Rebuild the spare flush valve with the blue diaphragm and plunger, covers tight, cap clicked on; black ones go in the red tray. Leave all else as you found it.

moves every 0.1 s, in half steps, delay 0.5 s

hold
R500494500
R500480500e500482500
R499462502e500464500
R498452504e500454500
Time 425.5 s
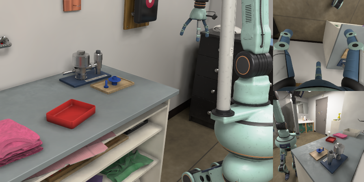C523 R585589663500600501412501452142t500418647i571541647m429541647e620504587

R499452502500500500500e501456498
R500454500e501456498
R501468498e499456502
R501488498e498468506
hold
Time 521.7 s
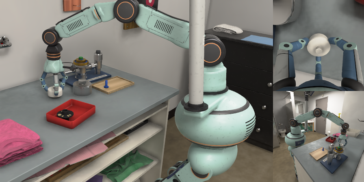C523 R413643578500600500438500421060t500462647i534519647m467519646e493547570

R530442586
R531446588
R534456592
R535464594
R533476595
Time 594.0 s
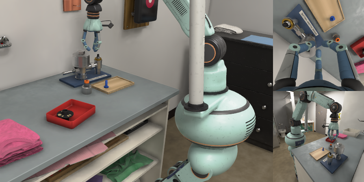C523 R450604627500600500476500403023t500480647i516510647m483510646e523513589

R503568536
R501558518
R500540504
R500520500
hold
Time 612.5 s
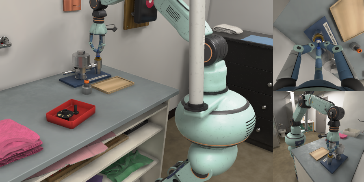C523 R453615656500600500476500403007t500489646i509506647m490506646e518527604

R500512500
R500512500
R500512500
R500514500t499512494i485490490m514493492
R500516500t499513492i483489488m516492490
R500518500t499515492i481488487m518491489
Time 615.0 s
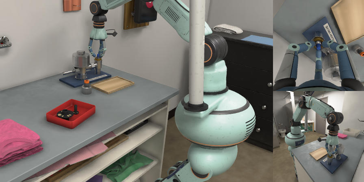C523 R454622656500600500476500403025t500479646i518510646m483511646e517529605

R499446482
R498444462
R495450444
R493468432
R492486423
R492496413
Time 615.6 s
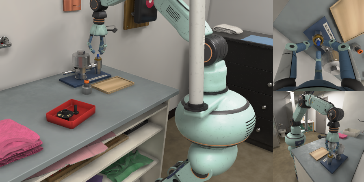C523 R454615655500600500476500403034t500475646i521512646m478512646e518526604

R490498401
R489498400
R490504407
R492524419
R493544426
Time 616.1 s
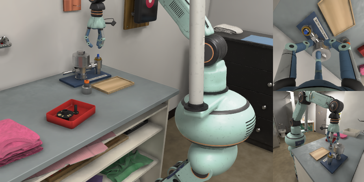C523 R452605640500600501476500403035t500475646i522513647m478513646e522517595

R493560426
R493568426
R493572428
R493568437
R496556462
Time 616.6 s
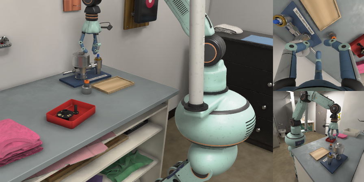C523 R449608613500600501476501403035t500475646i522513647m478513646e522510582

R500542485
R501524498
hold
R500500500
hold
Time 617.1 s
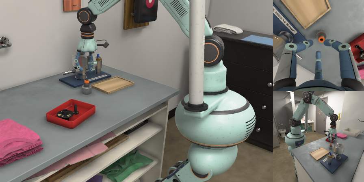C523 R447626595500600500476500403035t500475646i522513647m478513646e516514578

hold
hold
R500512500
R500526500
R500532500
R500528500
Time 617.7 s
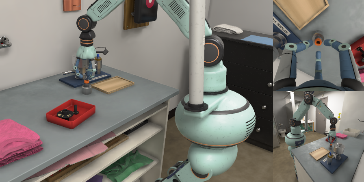C523 R447630594500600500476500403035t500475646i522513647m478513646e515515578

R500516500
hold
hold
Rt500505500i495497500m505498500
Rt500511500i490494500m510495500
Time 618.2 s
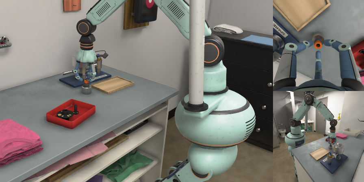C523 R447636594500600500476500403035t500475646i522513647m478513646e512518578

Rt500511500i490494500m510495500
Rt500508501m507496500
Rt500501498i496498497m503498497
R500502500t500504496i491495494m508495494
Rt500507495i489494493m510494493
Rm509495495
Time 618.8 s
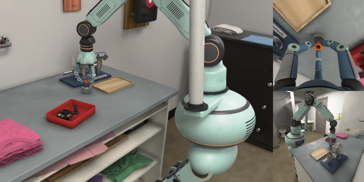C523 R447636594500600500476500403020t500483647i516509647m484510647e512518578

Ri491495495
hold
hold
R500484500
R499466502
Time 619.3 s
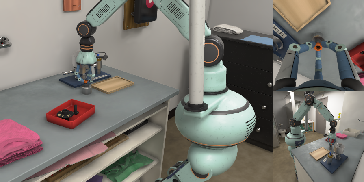C523 R447637594500600500476500403018t500483646i514508646m485508645e512519578

R502444512
R503428525
R503422545
R506424561
R505428573
R506436576
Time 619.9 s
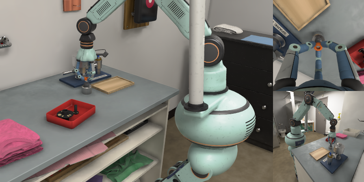C523 R447630595500600500476500403018t500483646i515508646m485508645e515515578

R507448572
R507462568
R507478574
R506494587
R508500596
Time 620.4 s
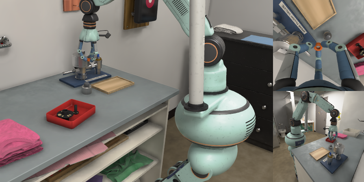C523 R449610611500600500476500403018t500483646i515508646m485508645e522510583

R510504597i492494496
R509512590
R506524580
R506538571m508495497
R506548561
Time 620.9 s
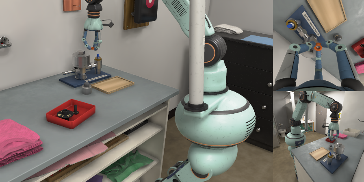C523 R451604633500600500476500403018t500483646i514508646m485508645e522514591

R504546538
R502538516
R500520500
hold
hold
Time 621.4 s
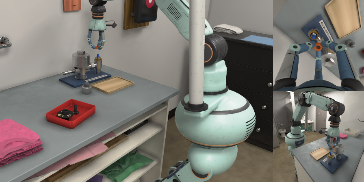C523 R453612654500600500476500403018t500483646i515507646m485509646e519526603

R500500500
Rm508494496
hold
hold
R500502500
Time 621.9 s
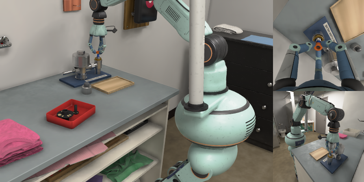C523 R453617656500600500476500403018t500483646i515507646m485509646e518528604

R502506501
R502510501
R500510500
R500510500
R500512500
R500498500
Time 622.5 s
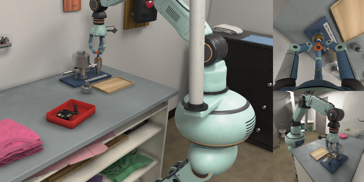C523 R453617656500600500476500403018t500482646i515507646m485508646e518528604

hold
hold
R500502500
hold
hold
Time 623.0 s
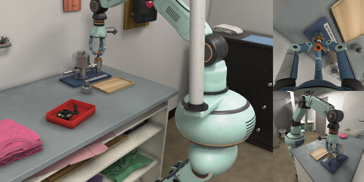C523 R454618656500600500476500403018t500482646i515507646m485508646e518528605

R500498500
R500496500
R501496498
hold
hold
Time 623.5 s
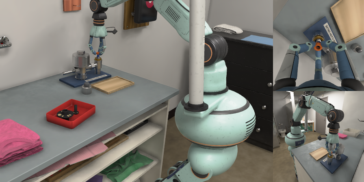C523 R453618656500600500476500403018t500482646i515507646m485508646e518528605

hold
R500502500t500508496i492496496m508494495
R500506500
R500510500
R500512500
R500512500
R500512500
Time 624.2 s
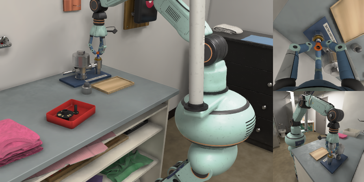C523 R454618656500600500476500403018t500482646i515507646m485508646e518528604

R500508500
Ri493494497
hold
hold
Rt500504498i496497498m504497498
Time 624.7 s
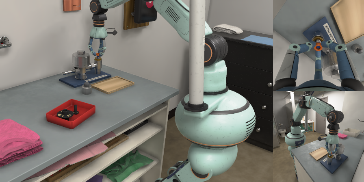C523 R454621656500600500476500403018t500483645i515508646m484508646e517529605

Rt500501500i500500499m500500501
Rt500498500i502501500m498501500
Rt500496500i503502500m497502500
Rt500496500i503502500m496502500
Ri504503500m497502500
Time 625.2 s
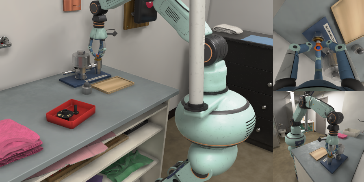C523 R454621656500600500476500403018t500483645i515508646m485508646e517529605

Rt500498500m498502500
Rt500498500m498501500
Rt500498501i502501500m499501500
Ri501501500m499501500
hold
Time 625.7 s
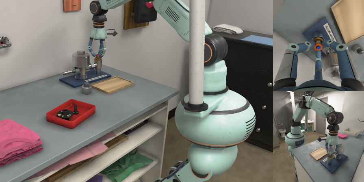C523 R454621656500600500476500403027t500478646i518510646m481510646e517529605

hold
R500484500t500488500i510506500m490506500
R500464500t500487500i511507500m489507500
R500446496500498500500
R498436488500494500500
R498440473500490500500i502501500m498501500
R496454457500484500500t500499500
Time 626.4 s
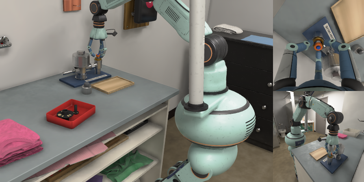C523 R454621656500600500476500403034t500475647i522513646m478513646e517528605

R494474441500478500500
R493490428498472499500
R491498416498466499500
R491500410500464500500
R492500408500464500500
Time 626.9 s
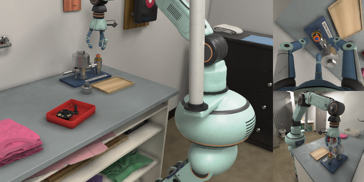C523 R453606652500600501482501402059t500463647i532519647m468519646e520521600

R490500407500464500500
R492500415498468499500
R492504423497470501500
R494524435497474501500
R495548444500478500500
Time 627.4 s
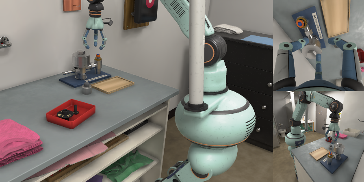C523 R451604630500600501511501401060t500462647i533519647m467519646e523513589

R493568443500478500500
R493578437500476500500
R494580439500476500500
R495576448500480500500
R498564467498488499500
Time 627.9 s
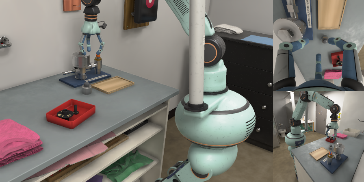C523 R449608609500600500538500408060t500462647i533519647m467519646e522510581

R500544489
R500522500499498502500
hold
hold
R500500500
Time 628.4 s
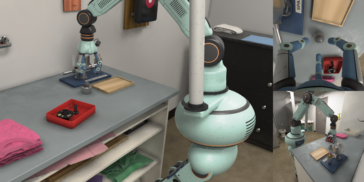C523 R447628594500600500556500417060t500462647i533519647m467519646e515516578

R500500500
hold
hold
R500514500
R500530500
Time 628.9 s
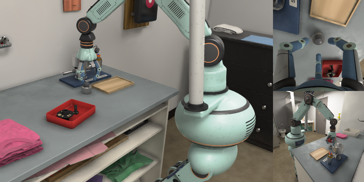C523 R447633594500600500558500418060t500462647i533519647m467519646e514517578

R500548500
R500558500
R500552500
R500538500
R500520500
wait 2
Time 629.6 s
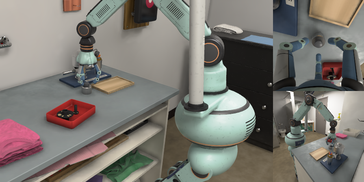C523 R447640594500600500558500418060t500462647i533519647m467519646e510521579

Rt500506500i495497500m505497500
Rt500512500i490494500m510494500
Rt500512500i490494500m510494500
hold
Rt500503498i496497498m503498498
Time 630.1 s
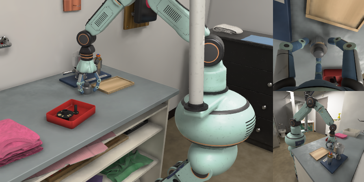C523 R447647594500600500558500418060t500462647i533519647m467519646e508524580

Rt500508496i490493495m508495496
Ri489493495m509495496
Rt500510496i488492494m510494495
Rt500511496i487491494m512494495
Rt500512495i486490493m513493494
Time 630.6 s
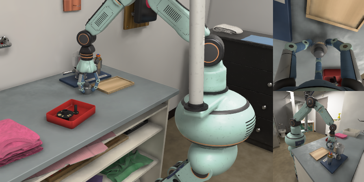C523 R447647594500600500558500418043t500471648i526516647m475515647e508524580

hold
R500498500
R500484500m513493495
R500464500
R500440500
R501420503
R502408516
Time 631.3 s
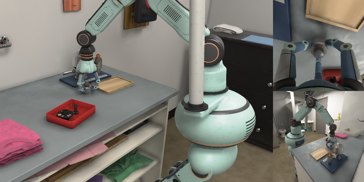C523 R447647594500600500558500418041t500472646i525515646m476514645e508524580

R502404531
R505410547500502500500
R506418561i486489494
R507426568
R506428571
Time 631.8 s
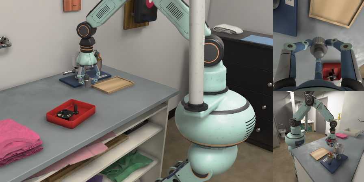C523 R447633594499600500558500418041t500472646i525515646m476514645e515516578

R506442576500502500500
R507460583
R508480592501502498500
R510494599501502498500
R511502601500502500500
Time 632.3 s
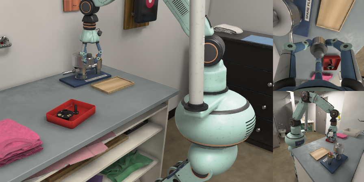C523 R449610609499600500557500418041t500471646i525515646m476514645e523510582

R511508601
R509520590
R507536574502502501500
R504552554
R503564540
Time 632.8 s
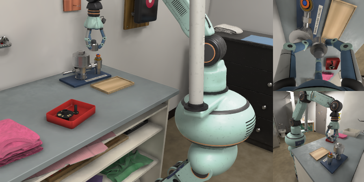C523 R451602631500600500555500417041t500471646i525515646m476514645e523513590

R504558523
R501544507t500512496i486488493m513494495
R501520498
R501506498
hold
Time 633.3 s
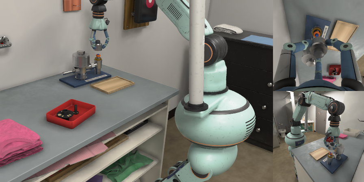C523 R453612654500600500554500416041t500471646i525515646m476514645e519526604

hold
hold
R498502499t500513495i484489492m513492494
R498506499t500514495i483488492m514492494
R498508499
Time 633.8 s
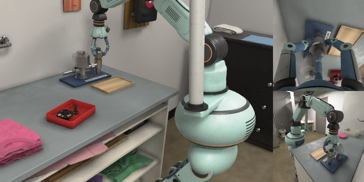C523 R453620656499600500554500416041t500471646i526514646m477514645e518528605

R498508499500502500500
R500506500500508500500
R499504502500514500500
R498502499500518500500
R498504499500520500500
R499504497500522500500
R500504496498526499500
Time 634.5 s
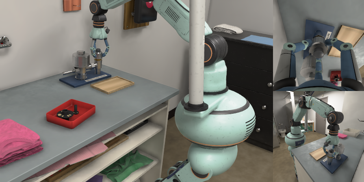C523 R453621656500600500554500416041t500471646i526514646m477514645e517529605

R502504496498528499500
R503504499500532500500m512491495
R504504502500534500500
R502502501498536499500
R500504500498538499500
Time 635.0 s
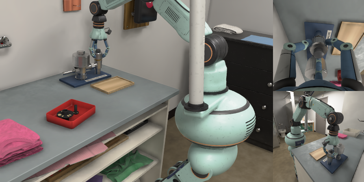C523 R453622656499600500539501408041t500471646i526514646m477514645e517529605

R500504500498544499500
R500502500501566498500
R500504500501590498500
R500504500500602500500
R502502501498604499500
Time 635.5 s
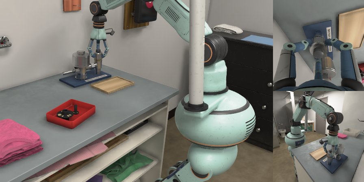C523 R453622656499600500510500400041t500471646i525514646m476513646e517529605

R502504501498604499500
R501504498498604499500
R503502499500602500500
R503504499499602497500
R501504498499602497500
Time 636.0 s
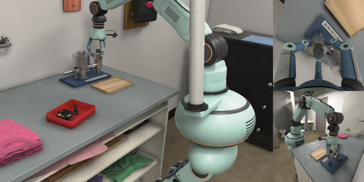C523 R453622656499600501437500422041t500471646i525514646m476513646e517529605

R501502498498602499500
R502502496500604500500
R502504496500604500500m514492493
R502504496498602499500
R501502498498602499500
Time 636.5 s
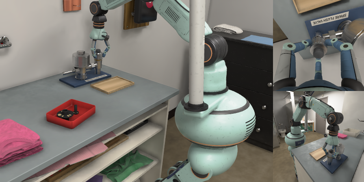C523 R453622656500600501400500498041t500471646i525514646m476513646e517529605

R501502498501602498500
R502502496501604498500
R500502496500604500500
R499502497500604500500
R499502497498602499500
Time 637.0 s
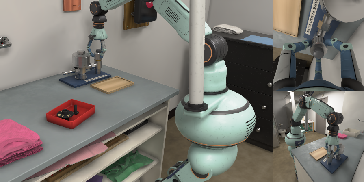C523 R454622656500600500449500586041t500471646i525514646m476514645e517529605

R499502497498602499500
R499502497501604498500
R499502497501604498500
R499502497500604500500m513490494
R499502497500602500500
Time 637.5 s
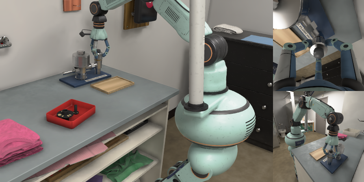C523 R454622656500600500542500591041t500472646i525514646m477514645e517529605

R498502499499604497500
R498504499499596497500t501511496i487491494m510493496
R498502499500566500500t500504499i495497499m503498499
Rt500499500i501500500m499501500
R500502500500468500500t500497500i502501500m497501500
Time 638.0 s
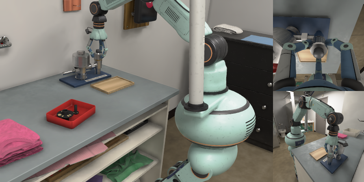C523 R454622656500600500599500516041t500471646i526514646m477514645e517529605

R500502500500416500500t500497500i503502500m497501500
R500502500500392500500i502501500
R500500500499390502500
R500500500499390502500t500498500m498501500
R500500500500390500500i501501500m497502501
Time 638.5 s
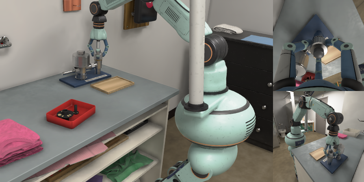C523 R453622656500600500591500460043t500470646i527515646m476515645e517529605

R500500500500388500500
R500500500499388502500t500499500m498501501
R500498500499390502500
R500498500500390500500
R500500500500392500500
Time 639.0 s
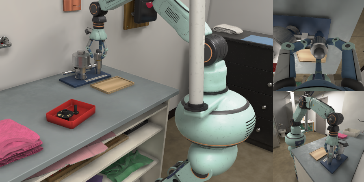C523 R453623655500600500583500556050t500466646i529516646m472516645e517530605

R500502500499390502500
R500500500499392502500
R500498500500390500500
R500500500500390500500
R500500500499388502500
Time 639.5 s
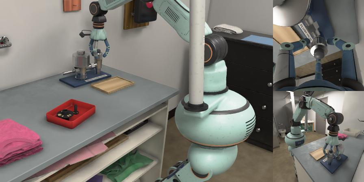C523 R453622655501600500504500600053t500465646i530517646m470517646e517530605

R502500501499390502500
R502500501500392500500
R500500500500390500500
R498500499500390500500
R500500500499388502500
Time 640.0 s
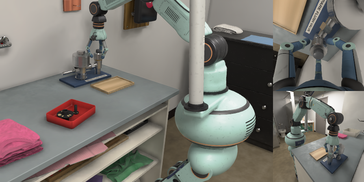C523 R453622655500600500411500545053t500465646i530517646m470517646e517529605

R500500500499390502500
R500500500501392503500
R500500500502390501500
R502498501500390500500
R500500500500392500500
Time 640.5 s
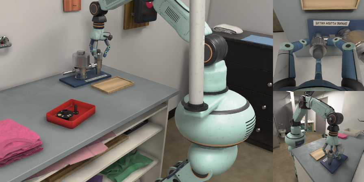C523 R453622655500600500415500447053t500465646i530517646m470517646e517529605

R500500500499390502500
R500500500499396502500
R500500500500436500500
R500500500
hold
